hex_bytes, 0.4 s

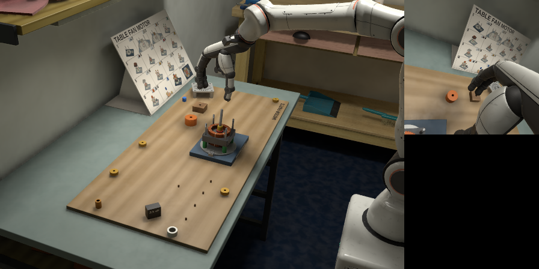R 68 605 1337, -4 100 -4, -66 0 75, 95, tips 22 9 177, 34 124 178, 9 125 178, -14 57 94, -30 55 84. Base. Camera 766, 2 50 86, 100 -4 0

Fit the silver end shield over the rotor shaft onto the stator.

589BAF8D47E87CCA9061D7FE8328007FF7D77FE8007D47FC8027FF7EC7FD8067F4800800800
